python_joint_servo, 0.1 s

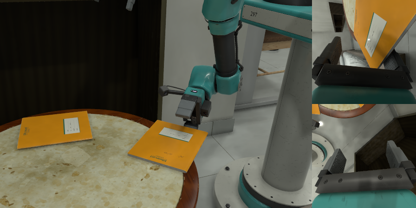R joints 7 40 121 -101 8 -147, 636 -239 834, 33 15 -93, 80 -57 20, 94. L joints -10 94 110 -125 96 -86, 539 70 551, 69 62 -38, -29 -25 -93, 94. Camera 915 675 973, -38 -81 -45, -91 41 3
right.servo_j([0.121, 0.693, 2.115, -1.771, 0.145, -2.563])
right.gripper.move(0.094)
left.servo_j([-0.171, 1.638, 1.925, -2.175, 1.668, -1.494])
left.gripper.move(0.094)

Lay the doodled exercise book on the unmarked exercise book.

right.servo_j([0.121, 0.693, 2.115, -1.770, 0.145, -2.563])
left.servo_j([-0.163, 1.635, 1.923, -2.184, 1.667, -1.500])
